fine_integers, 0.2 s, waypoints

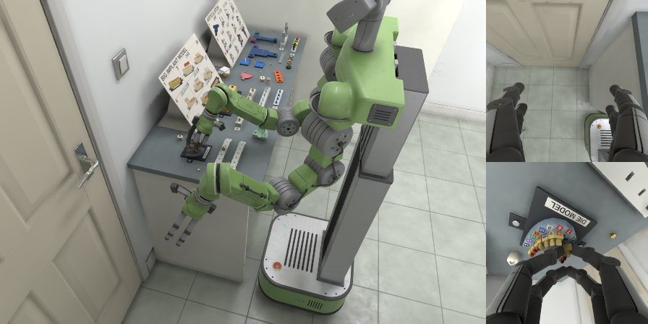R 587 23 54, 38 33 -87, -54 84 8, 7, tips 18 -10 146, 18 13 147, -18 4 146, -18 -6 146. L 443 459 180, 46 0 -89, 0 -100 0, 126, tips 18 74 147, 18 -74 147, -18 -74 147, -18 74 147. Base. Camera 134 1037 1085, 16 -68 -71, -97 -26 3
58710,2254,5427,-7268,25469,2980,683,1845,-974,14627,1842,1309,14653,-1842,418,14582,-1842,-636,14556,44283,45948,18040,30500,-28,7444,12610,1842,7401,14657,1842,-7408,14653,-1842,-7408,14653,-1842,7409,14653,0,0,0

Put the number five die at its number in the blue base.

58613,2247,4660,-7269,25473,2976,0,1849,320,14035,1842,-640,13757,-1842,-1380,13585,-1842,1056,13717,44278,45961,18030,30499,-29,7443,12610,1842,7402,14656,1842,-7410,14652,-1842,-7410,14652,-1842,7410,14652,7,9,0
